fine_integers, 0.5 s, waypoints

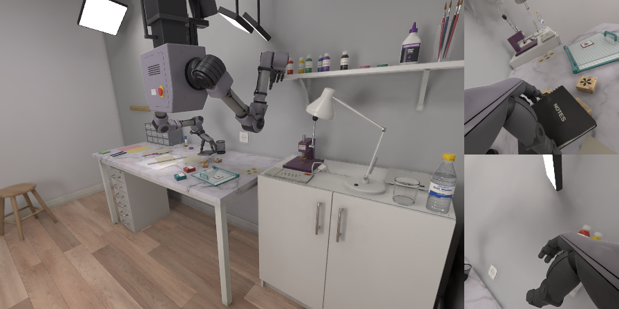R 550 -94 1284, 26 50 -83, 73 46 50, 62, tips 15 8 124, 24 85 125, 5 85 125, -14 85 122, -36 86 109. L 413 409 822, -9 -7 -99, -43 90 -2, 96, tips 15 10 124, 26 -103 125, 5 -102 125, -16 -102 122, -37 -91 108. Base. Camera -487 -972 1270, 61 74 -28, 76 -65 -5
55024,-9423,128438,13517,26754,9226,6216,1520,802,12436,2399,8523,12510,500,8515,12503,-1422,8542,12190,-3624,8598,10928,41340,40941,82212,6756,-29629,689,9600,1507,982,12372,2568,-10314,12515,500,-10230,12487,-1576,-10248,12211,-3727,-9081,10838,0,0,0

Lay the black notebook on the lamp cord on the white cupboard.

55005,-9407,128414,13524,26740,9219,6211,1547,837,12440,2409,8476,12514,500,8469,12509,-1422,8538,12186,-3653,8637,10931,27758,31305,86586,12995,-28692,592,8281,1582,-1147,12713,2484,-9267,12771,500,-9394,12525,-1585,-10129,12226,-3767,-9422,10668,-4,-18,-1
